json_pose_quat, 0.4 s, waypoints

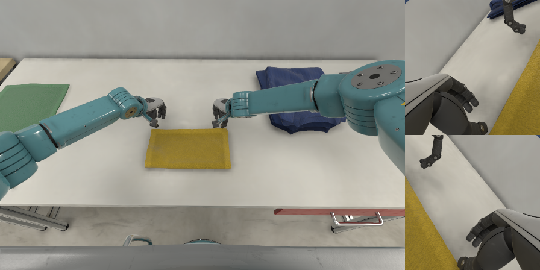R 578 -68 841, 1 0 -100, 95 32 1, 30, tips 15 24 124, 21 70 125, 4 70 125. L 581 170 841, 1 -1 -100, -94 34 -1, 31, tips 15 -24 124, 21 -70 125, 4 -69 125. Base. Head 0 56. Camera 114 0 1432, 56 0 -83, 0 -100 0
{"right": {"position": [0.578, -0.068, 0.841], "rotation": [0.004, 0.583, 0.812, 0.002], "gripper": 0.030, "thumb": [0.015, 0.024, 0.124], "index": [0.021, 0.070, 0.125], "middle": [0.004, 0.070, 0.125]}, "left": {"position": [0.581, 0.170, 0.841], "rotation": [0.001, -0.575, 0.818, -0.005], "gripper": 0.031, "thumb": [0.015, -0.024, 0.124], "index": [0.021, -0.070, 0.125], "middle": [0.004, -0.069, 0.125]}, "base": [0.000, 0.000, 0.000], "head": [0.001, 0.978]}

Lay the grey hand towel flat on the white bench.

{"right": {"position": [0.593, -0.080, 0.870], "rotation": [0.048, 0.603, 0.795, 0.037], "gripper": 0.036, "thumb": [0.015, 0.021, 0.124], "index": [0.021, 0.073, 0.125], "middle": [0.004, 0.072, 0.125]}, "left": {"position": [0.596, 0.181, 0.869], "rotation": [0.046, -0.595, 0.801, -0.037], "gripper": 0.035, "thumb": [0.015, -0.021, 0.124], "index": [0.021, -0.073, 0.125], "middle": [0.004, -0.073, 0.125]}}
